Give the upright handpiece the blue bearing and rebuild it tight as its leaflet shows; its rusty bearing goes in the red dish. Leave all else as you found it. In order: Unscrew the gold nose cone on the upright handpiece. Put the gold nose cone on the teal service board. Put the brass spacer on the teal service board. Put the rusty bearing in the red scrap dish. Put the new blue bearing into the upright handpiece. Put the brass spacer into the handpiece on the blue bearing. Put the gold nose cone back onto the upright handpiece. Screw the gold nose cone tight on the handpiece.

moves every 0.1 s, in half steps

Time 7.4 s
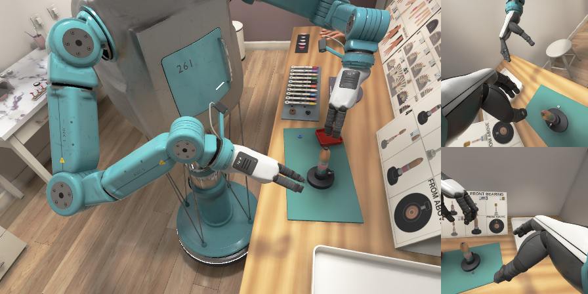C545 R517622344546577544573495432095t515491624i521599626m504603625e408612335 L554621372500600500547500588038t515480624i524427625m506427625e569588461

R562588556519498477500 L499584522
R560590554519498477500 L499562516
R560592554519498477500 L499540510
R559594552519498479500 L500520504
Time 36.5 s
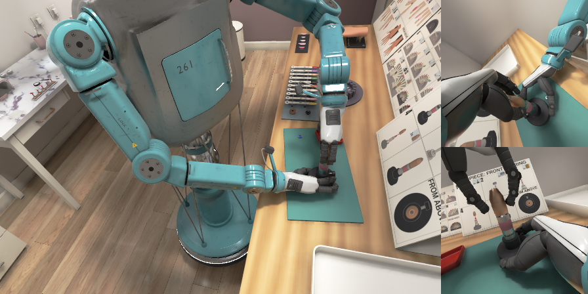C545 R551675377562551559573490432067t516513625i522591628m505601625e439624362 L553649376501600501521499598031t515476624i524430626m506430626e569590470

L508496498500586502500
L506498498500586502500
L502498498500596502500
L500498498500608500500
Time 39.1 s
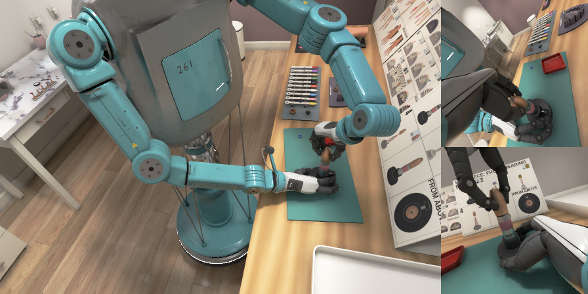C545 R551675377562551559573490432067t516514625i522591628m505601625e439624362 L554649376501600500556500417021t515474624i524439625m506439626e553581418

L502500500500466500500i499506498m500506497
L500500500498434500500i499507498
L500500500498404500500m499507497
L502500500500390502500e549514583
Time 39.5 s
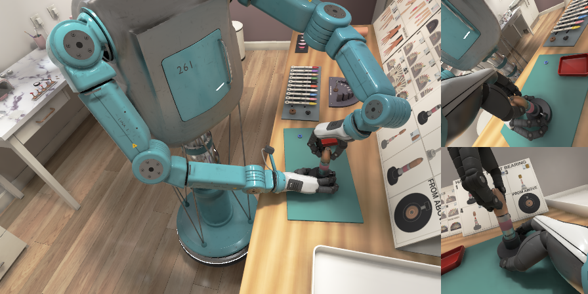C545 R551675377562551559573490432067t516514625i522591628m505601625e439624362 L553649376501600500587499451019t515473624i524439625m507438625e559582426

L502500502500388502500t502487497
L502500502498388500500
L502500502498388500500
Rt505530494m502478500 L502500502498388502500e529504610
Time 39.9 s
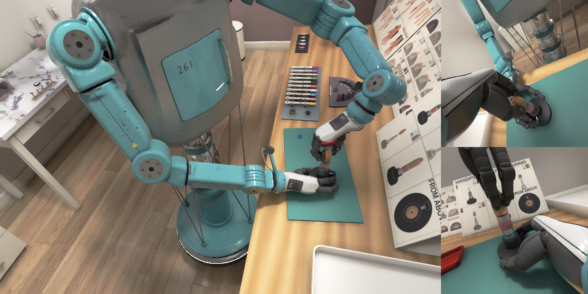C545 R551675377562551559573490432067t517514625i522591628m505601625e439624362 L554649376502600500595498531019t514473624i524439625m506438625e568586448

L502500502498390502500
L500500502498396500500
L498502504498406500500
L496502504498410502500e489528555
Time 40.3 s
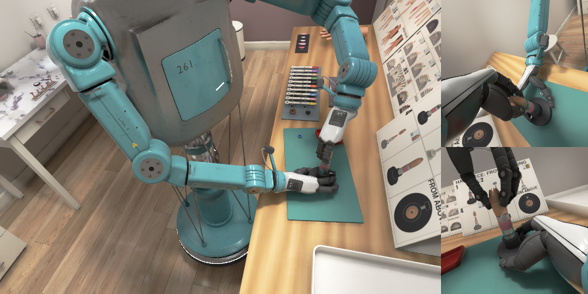C545 R551675377562551559573490432067t517514625i522591628m505601625e439624362 L554648376501600501547499588019t514472624i524439625m506438625e571584465

L496502502498412502500e469566546
L498500502498410500500t504488497e452584531
L500500502500400498500
L500500502500390500500
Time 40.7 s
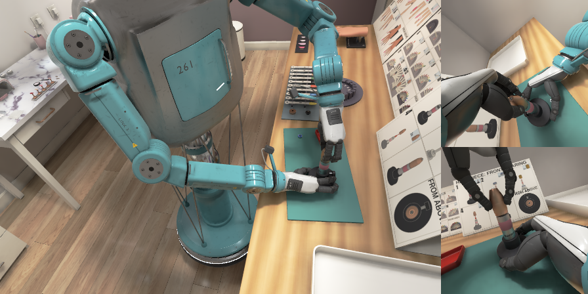C545 R551675377562551559573490432067t517513625i522591628m505601625e439624362 L554649376500600501481499598019t515471624i524438626m506437626e563599471

L500500502498388498500
L500500502500388498500
L498500502500386498500
L498500500500390498500
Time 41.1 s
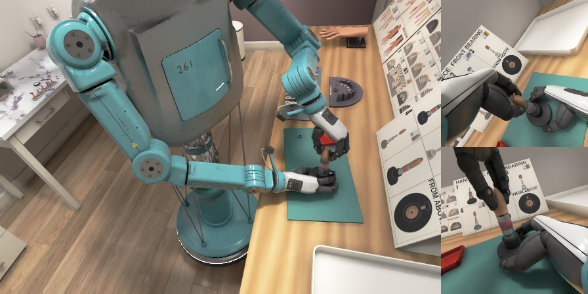C545 R551675377562551559573490432067t517513625i522591628m505601626e439624362 L554649376500600499415500552019t516472624i524438626m506438625e551612460

L498500500500416498500
L496500502502446500500
L498500502502472500500
L498500500
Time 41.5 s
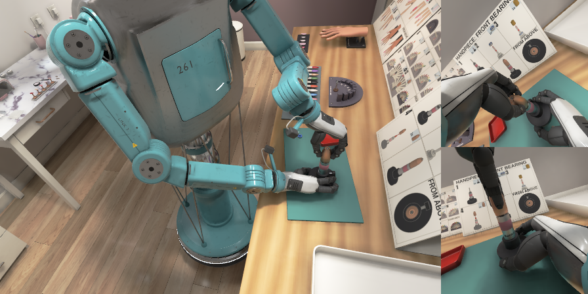C545 R551675377562551559573490432067t517513625i522591628m505601626e439624362 L554649376500600499400500510019t517472624i524438626m506438625e542616449

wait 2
Rt503530493i496491500 Lt500494499i499504499m500504499
Lt500501500i500501500m500501500
Li500499500m500499500
L498500500500504500500t500501500i500498500m500498500
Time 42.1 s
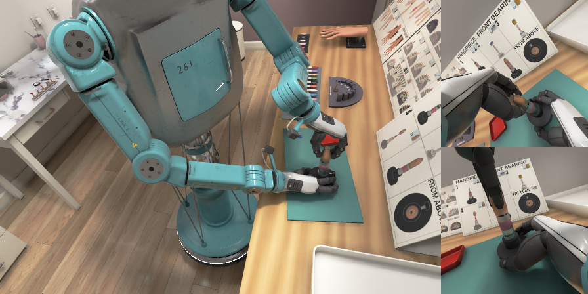C545 R551675377562551559573490432067t517514625i522591627m505601626e439624362 L554648376500600500400500510022t517473624i524436626m506437626e542616449

L498500500500518500500t500502500i500498500m500498500
L500500500500538500500t500503500i500498500m500498500e528490530
L500500500502568500500t500504500i499494499m500494499
L500500500500596500500t499502500m500494499
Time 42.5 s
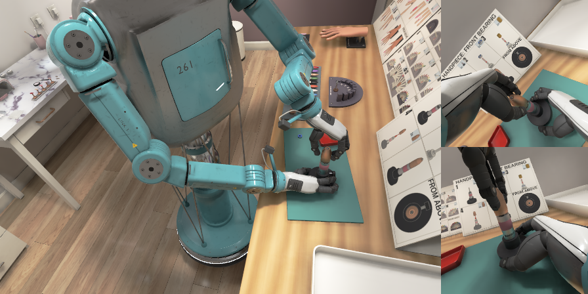C545 R551675377562551559573490432067t517514625i522591627m505601626e439624362 L554648376501600500411500546029t516476624i524432625m506432625e547614455

L500500500500610500500i500497499e567452582
L500500500500612500500m500499500
L502500500500612502500
L502500500500610502500
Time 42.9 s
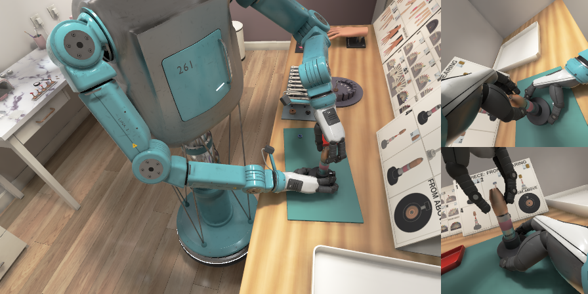C545 R551675377562551559573490432067t517514625i522591627m505601626e439624362 L553649376501600501474499597032t516477624i524430625m506430625e560603470

L500498500500604502500e553422507
L500498498498598502500e555410483
L506498498498592502500e544420465
L508498500500586502500
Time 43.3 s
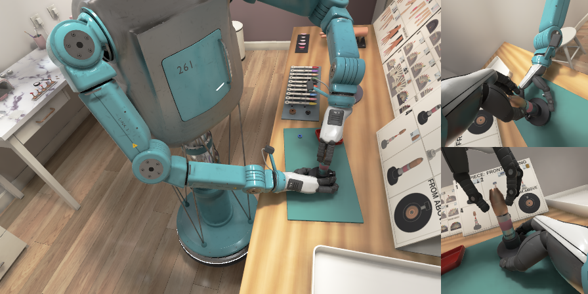C545 R551675377562551559573490432067t517514625i522591627m505601626e439624362 L554649376501600500543499590032t516477624i524430625m506430625e571586467

L504498498500586500500
L500500498500598500500
L500500498500608502500
L500498496500612502500
